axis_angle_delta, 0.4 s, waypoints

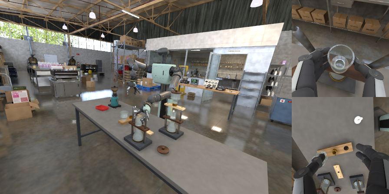R 563 -83 292, 3 -1 -100, -97 23 -3, 82, tips 0 -50 145, 23 48 147, 0 49 147, -23 101 131. L 877 356 205, 80 15 -58, 18 -98 -1, 56, tips 0 38 145, 23 -32 147, 0 -36 147, -23 -34 147. Base. Camera 1544 980 640, -74 -63 -25, -66 75 7

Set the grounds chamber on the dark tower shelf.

right position: 0.0 0.0 0.0; gripper: 8.2; thumb: 0.0 -0.1 0.0; index: 0.0 0.0 0.0; middle: 0.0 0.0 0.0; ring: 0.0 0.2 -0.2
left position: -0.3 0.0 0.2; gripper: 7.3; thumb: 0.0 0.9 0.0; index: 0.0 -1.1 0.0; middle: 0.0 -0.8 0.0; ring: 0.0 -0.9 0.0
base: 0.0 0.0 0.0
